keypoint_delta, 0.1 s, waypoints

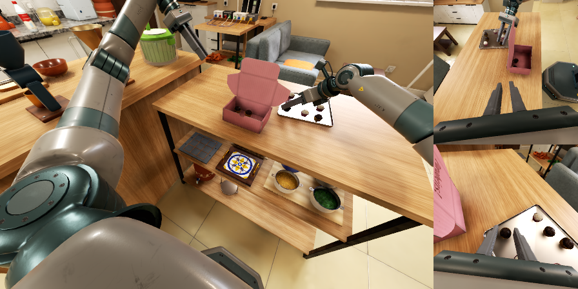R 327 402 610, -31 76 57, 88 0 48, 43. L -55 221 697, 60 79 -14, -23 0 -97, 20. Base. Camera 435, 0 74 67, 100 0 0

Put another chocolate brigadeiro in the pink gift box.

R500506501500501500500500500 L500499499500501501499500501 B500500500
